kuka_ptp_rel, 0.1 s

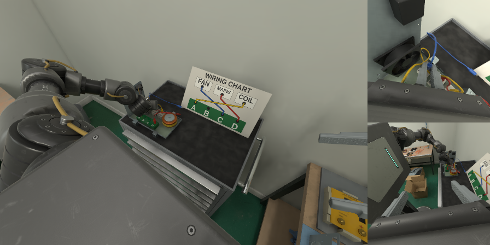R joints 67 42 -31 133 -65 32 -91, 346 -86 408, -26 87 -42, 95 30 3, 110. L joints 47 79 -80 114 -33 -61 -40, 459 575 63, 55 47 -69, 66 -75 0, 10. Torso joints 923. Base. Head 39 51. Camera 107 46 654, 49 40 -77, 63 -78 0

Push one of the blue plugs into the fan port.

L: PTP_REL {A1 -0.21, A2 -0.12, A3 -0.16, A4 -0.32, A5 0.78, A6 0.09, A7 -0.54}
L: GRIP(0.0)
